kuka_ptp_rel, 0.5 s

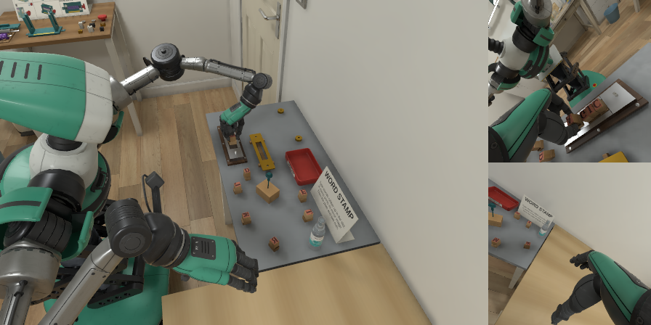R joints 140 85 -79 114 -89 93 -151, 491 -359 226, 0 0 -100, 100 0 0, 96, tips 15 -12 123, 21 106 124, 4 106 125, -13 107 122, -28 104 102. L joints 130 36 -111 68 139 -111 -141, 551 202 59, 0 -17 -99, 99 14 -3, 7, tips 15 -31 124, 15 -61 125, 7 -45 62, -10 -43 56, -22 -42 51. Torso joints 83. Camera 520 -605 765, 6 69 -72, 99 -10 -1

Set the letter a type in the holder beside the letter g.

L: PTP_REL {A1 -0.69, A2 0.72, A3 -0.01, A4 0.38, A5 -0.79, A6 0.39, A7 -0.60}
L: GRIP(0.0)
